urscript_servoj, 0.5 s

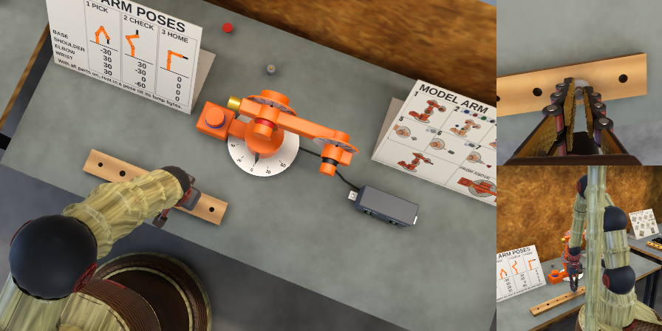R joints 12 20 31 110 0 19 -5, 476 -96 64, 0 0 -100, -13 -99 0, 10. Torso joints 269. Base. Camera 403 -298 1417, 16 6 -99, 36 -93 0
servoj([0.2131, 0.3424, 0.5429, 1.9204, -0.0033, 0.3293, -0.0801])
rq_move(235)
set_torso([0.269])
set_base([0.000, 0.000, 0.0000])

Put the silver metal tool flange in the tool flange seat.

servoj([0.3879, 0.3204, 0.5120, 1.8638, 0.4196, 0.5946, -0.5940])
rq_move(254)
set_base([0.000, 0.000, 0.0001])
